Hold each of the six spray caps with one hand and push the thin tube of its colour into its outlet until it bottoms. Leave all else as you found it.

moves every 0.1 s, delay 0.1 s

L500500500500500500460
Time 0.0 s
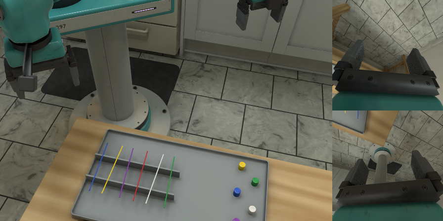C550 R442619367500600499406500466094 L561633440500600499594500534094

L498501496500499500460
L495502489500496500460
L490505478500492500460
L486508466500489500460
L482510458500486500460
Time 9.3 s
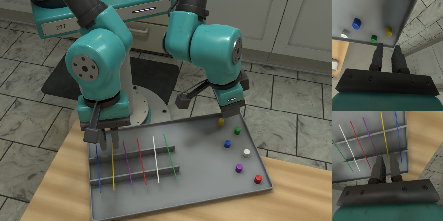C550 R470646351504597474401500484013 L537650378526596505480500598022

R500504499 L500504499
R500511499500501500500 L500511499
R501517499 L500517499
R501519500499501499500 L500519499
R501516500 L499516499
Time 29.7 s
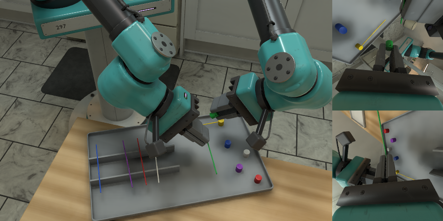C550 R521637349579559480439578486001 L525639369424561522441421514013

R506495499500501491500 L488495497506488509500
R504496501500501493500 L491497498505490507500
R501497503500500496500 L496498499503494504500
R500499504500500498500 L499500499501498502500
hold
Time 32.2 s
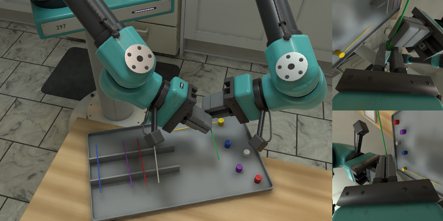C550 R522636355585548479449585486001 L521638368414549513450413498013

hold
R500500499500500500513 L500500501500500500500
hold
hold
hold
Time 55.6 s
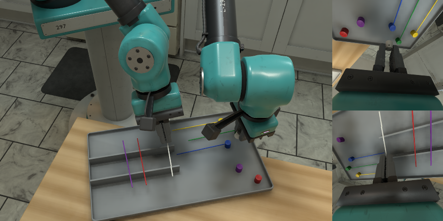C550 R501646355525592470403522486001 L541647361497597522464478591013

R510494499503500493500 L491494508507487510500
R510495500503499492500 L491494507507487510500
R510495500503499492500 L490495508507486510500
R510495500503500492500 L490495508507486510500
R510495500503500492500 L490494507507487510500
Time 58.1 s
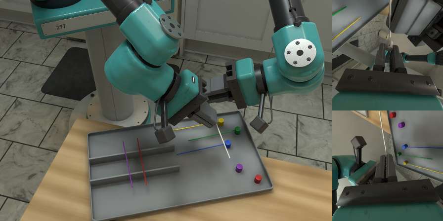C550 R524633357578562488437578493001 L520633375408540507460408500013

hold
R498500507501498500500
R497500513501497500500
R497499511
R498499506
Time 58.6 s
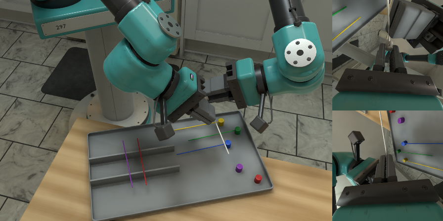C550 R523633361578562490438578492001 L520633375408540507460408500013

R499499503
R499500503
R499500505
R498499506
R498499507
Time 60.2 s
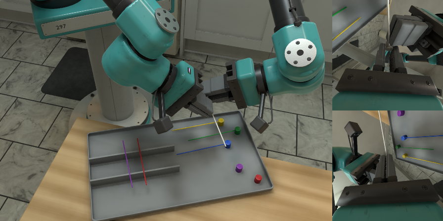C550 R522632363578562491438578492001 L520633375408540507460408500013

hold
hold
hold
R499500500
R496497499
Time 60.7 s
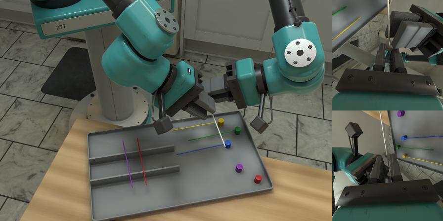C550 R522632363578562491438578492014 L520633375408540507460408500013

R492493496
R487491494499500501500 L501501499499502498500
R484492493499500503500 L503503498498505496500
R484497495499500505500 L505505498496509494500
R487504497498499507500 L506507497494512492500
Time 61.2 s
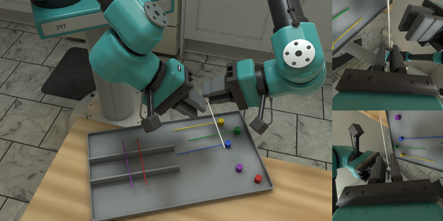C550 R515629360576565490435575491014 L521634375411545512456411506013

R488506497498499508500 L507507496493514490500
R488506497498500508500 L507507496493514489500
R488506498498500507500 L507507496494514490500
R488507498498499508500 L508507496493514490500
R488507497498499508500 L508508496493514490500
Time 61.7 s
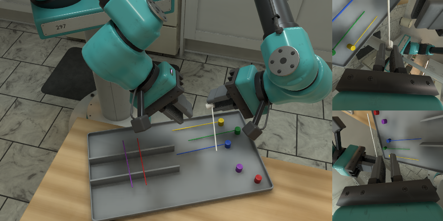C550 R508633359565575489424563487014 L526638372428564528444424533013

R488507498497499508500 L508507495493514490500
R488507497497499508500 L508508494494514490500
R488506497498500508500 L508507495493514489500
R488506498498500508500 L509507495493514489500
R488506498498499508500 L509507494493514490500
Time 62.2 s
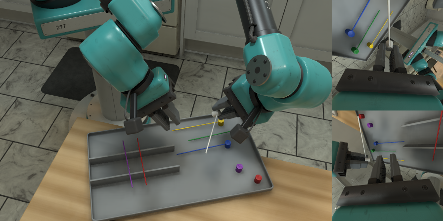C550 R502636358554583486416552484014 L530641370448579534442439554013

R488507497498499508500 L509508493494514490500
R487507497497499508500 L509507493493514490500
R487506497497499508500 L509507494493514490500
R487506498498500508500 L509507494493514489500
R488506497498500508500 L509507493493514489500
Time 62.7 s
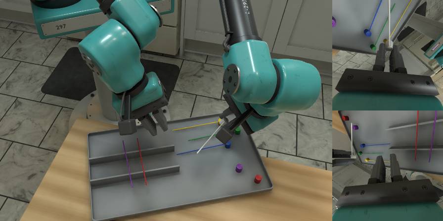C550 R495640356540590483409537481014 L536646366476591533451459577013

R488506497497499508500 L510507492493514490500
R487506497497499508500 L510506492493514490500
R487506497498500508500 L510506492494514490500
R487506497498500508500 L509506492494514490500
R487506497498499508500 L510507492493514490500
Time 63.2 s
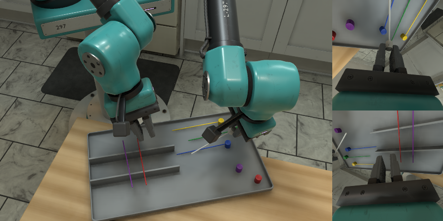C550 R488643354527594480405522478014 L541649361502597525468477592013

R487506498498499508500 L510506491493514490500
R487506497497499508500 L510506491493514490500
R487506497497499508500 L510506491493514489500
R487506497498499508500 L510506491493514489500
R488507497498500507500 L509508491493513491500
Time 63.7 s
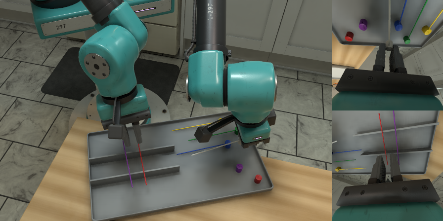C550 R481646353514596476403508476014 L546652357523597511488492599013

R489507498498500507500 L508510492494512492500
R492508499498499505500 L506513494496508494500
R496508499499500503500 L503516497498505497500
R498506499 L501512499499502499500
R500503500500500500500 L501506500
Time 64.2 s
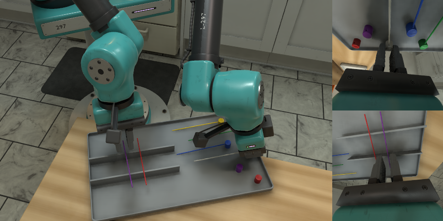C550 R478650352506596474403500476014 L549659354532595501501499600013

L500502500
hold
hold
hold
L500500500500500500510
L500500500500500500509
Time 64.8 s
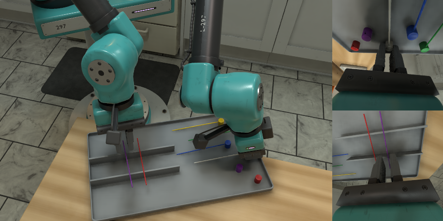C550 R478650352507596474403500476014 L549659354532595501501499600013

hold
hold
L500498500
L500494500
L498487497500499500500
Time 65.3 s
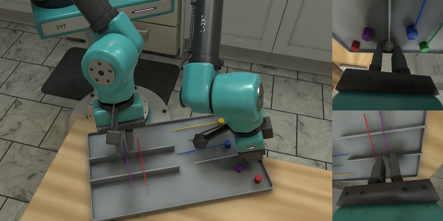C550 R478650352507596474403500476014 L549658354532595501501499600022

L496480493499496501500
L493482487499492503500
L491491482499488504500
L490502482499488503500
L492507487499491502500
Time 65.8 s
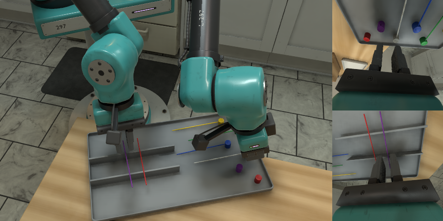C550 R478650352507596474403500476014 L545652348528596503488500599022

L495508493500495501500
hold
hold
hold
hold
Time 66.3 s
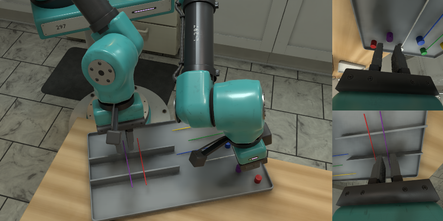C550 R478650352507596474403500476014 L543654345526596505481500598022

R500507500 L500507500
R500513499 L500513500
R500514499 L500514500
R500510500 L500510500
L500506500
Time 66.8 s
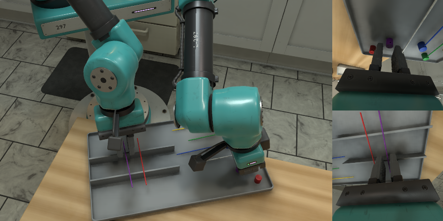C550 R478655352507596474403500476014 L543659345526596505481500598022

R500502500
R500500500500501500500
hold
hold
R500500500500500500486 L500500500500500500478
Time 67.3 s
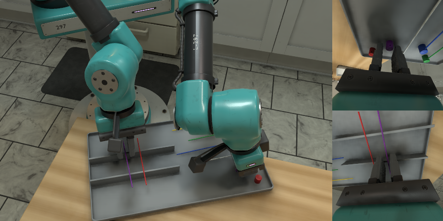C550 R478656352507596474403500476014 L543660345526596505481500598022

hold
hold
hold
L500499500
R500496500 L500495500
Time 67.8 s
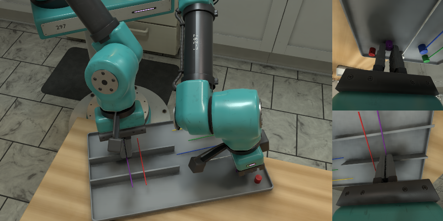C550 R478656352507596474403500476001 L543659345526596505481500598013

R500490500 L499490501500499501500
R504485500501500498500 L498486503501497503500
R509484500501499495500 L496485506502494505500
R514487500502499492500 L493487510503490507500
R516491501503499490500 L491489513505486509500
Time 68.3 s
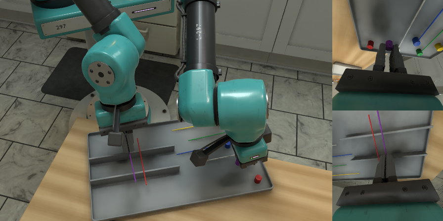C550 R482649352515596477404509475001 L541652348517598510470495595013

R518493501503499489500 L491492514506485511500
R518493501502499489500 L491493513505486511500
R519493501502499489500 L491492513505486511500
R518493501503499489500 L490492513506485511500
R518492501503500488500 L491493513506485511500
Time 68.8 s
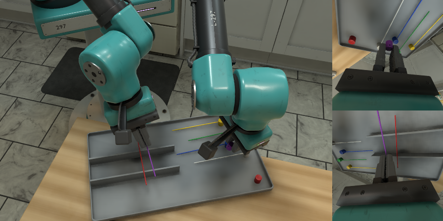C550 R491645353533592481407528475001 L536648355495598521450479584013

R518492502502500488500 L491493512505486510500
R518492502502499489500 L491493512505485511500
R517493501502499489500 L491493512505485511500
R517493501502499489500 L492493511505486511500
R517493501502500489500 L491493511505486511500
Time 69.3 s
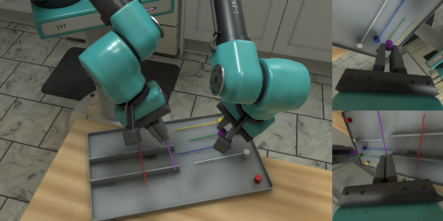C550 R500641353552584484416548475001 L531645361470592525435461565013

R517493502502500488500 L492493511506485510500
R517493502502499488500 L492491510505485510500
R517494501502499489500 L491493510505486511500
R517493502501500489500 L492492510505486511500
R516492502501500488500 L492493509505485511500
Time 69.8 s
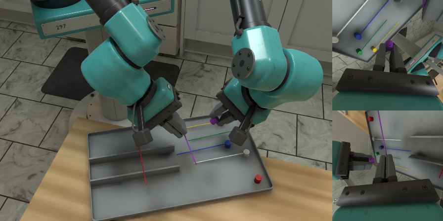C550 R511637355570570487429567476001 L526641368444580521430440539013

R516492502501500488500 L492492509505485511500
R516493501501500488500 L492492509505485511500
R516493502501500489500 L493492509505486510500
R516493501501500489500 L493493509505486510500
R515493502501499488500 L493492509505486511500
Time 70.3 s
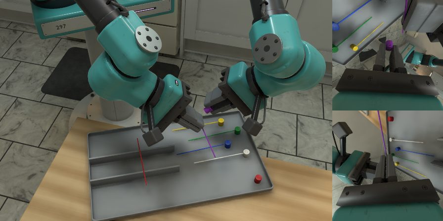C550 R519633355582555487443579478001 L522637372427567512435426517013

R513494503501500489500 L494492508504486510500
R511494503501500490500 L495494507504488509500
R507497505501500493500 L496496504503492506500
R503500505500500497500 L498498502501496503500
R501499504
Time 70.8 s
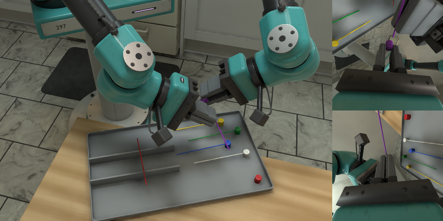C550 R524631357589543488455587478001 L520634375417556501444417501013

hold
hold
hold
R498501506499500499500
R496501511497501499500
R497501509
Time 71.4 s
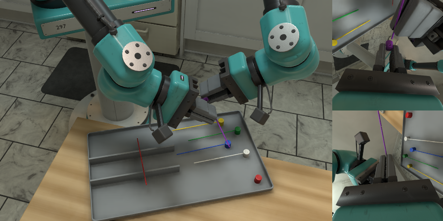C550 R523631359590542487456587477001 L520634375417556501444417501013

R499501506
R499501504
R499500503
R499500504
R499501506
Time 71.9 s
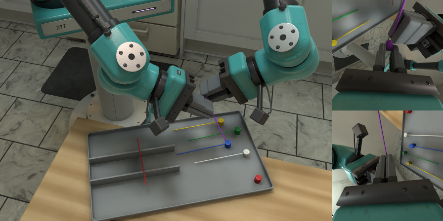C550 R523631362590542486456587476001 L520634375417556501444417501013

R499501507
R499501508
R499501506
hold
hold
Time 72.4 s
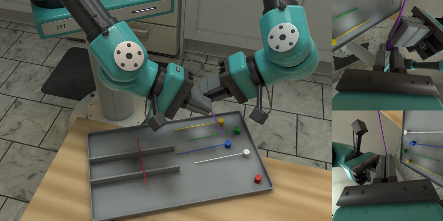C550 R522632364590542485456587476001 L520634376417556501444417501013

R500500500
R501500498
R501500498
hold
hold
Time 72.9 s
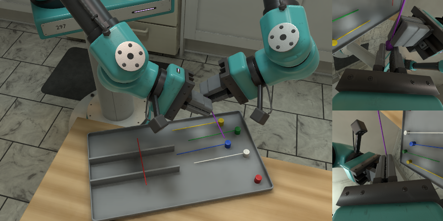C550 R522632363590542486456587476001 L520634375417556501444417501013

R500500500500500500513
hold
hold
hold
R498498498
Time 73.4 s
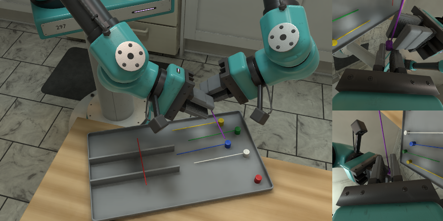C550 R522632363590542486456587476014 L520634375417556501444417501013

R495496495
R491494492500500501500 L501501499500501499500
R487493490500500502500 L502502498499503497500
R485495491500500505500 L503503497498507495500
R486500494500499508500 L504505495497511493500
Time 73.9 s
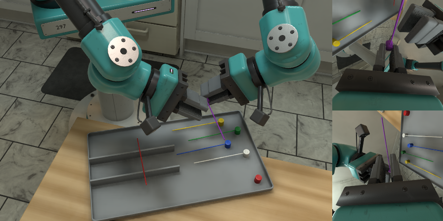C550 R517629359588545486453585476014 L521635374419559504441419505013

R489504497500499510500 L505507493496513491500
R489506498500500511500 L506507493496514489500
R490506499500500511500 L507507493496514489500
R489505499500500510500 L507508492496514490500
R489505498500501510500 L507507492496514490500
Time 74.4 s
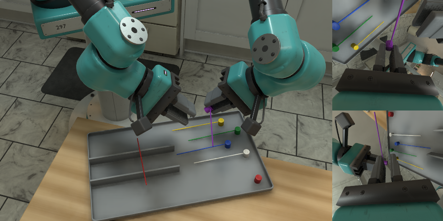C550 R511631358578561487438575476014 L524638371435573518432432527013

R488506498500501511500 L507507492496514489500
R489506499499500511500 L507507492496514489500
R489506499499500511500 L507507492496514490500
R489506499499501511500 L508507491496514490500
R488506499499501511500 L508507491495514490500
